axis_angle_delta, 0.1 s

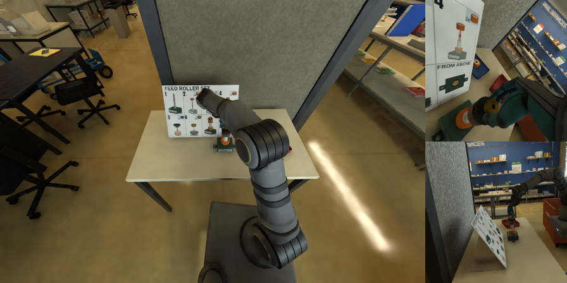R 514 143 997, 0 0 -100, 39 -92 0, 26, tips 13 17 104, 20 56 105, 6 57 105. Base. Camera 15 167 1510, 61 6 -79, 10 -100 0

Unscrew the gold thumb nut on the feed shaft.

position: -0.1 0.1 0.1; rotation: 0.00 0.00 1.00 35.5; gripper: 0.9; thumb: 0.1 1.5 -0.3; index: -0.1 -0.4 -0.1; middle: -0.1 -0.5 -0.2
base: 0.0 0.0 0.0
